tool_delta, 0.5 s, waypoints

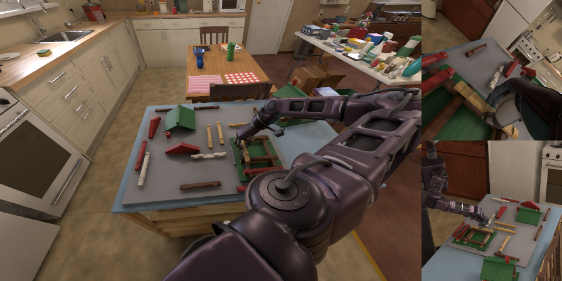R 140 472 376, 7 100 0, -99 7 -9, 13, tips 13 26 105, 20 52 105, 6 52 105, -8 36 47, -18 35 43. Base. Head -45 49. Camera 1356, 0 76 65, 100 0 0

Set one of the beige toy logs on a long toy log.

R501500507500499500487t501514496i499493498m500493497r500500500l500500500 B500500500
